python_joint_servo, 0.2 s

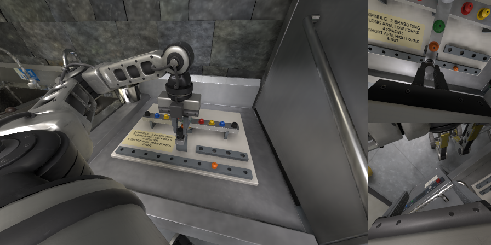R joints 154 75 -100 130 -41 116 -114, 211 -280 296, 0 0 -100, 0 100 0, 110. L joints 87 68 -70 129 -79 105 90, 328 257 147, 0 0 -100, 48 -88 0, 21. Torso joints 296. Base. Head 40 38. Camera 106 56 411, 60 51 -62, 64 -77 0
right.servo_j([2.689, 1.307, -1.753, 2.275, -0.713, 2.025, -1.994])
right.gripper.move(0.110)
left.servo_j([1.522, 1.193, -1.214, 2.243, -1.385, 1.824, 1.567])
left.gripper.move(0.021)
torso.move(0.296)
base.move(0.000, 0.000, 0.000)
head.move(0.699, 0.665)

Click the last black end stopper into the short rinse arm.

left.servo_j([1.507, 1.197, -1.221, 2.245, -1.402, 1.811, 1.561])
left.gripper.move(0.000)
head.move(0.697, 0.664)
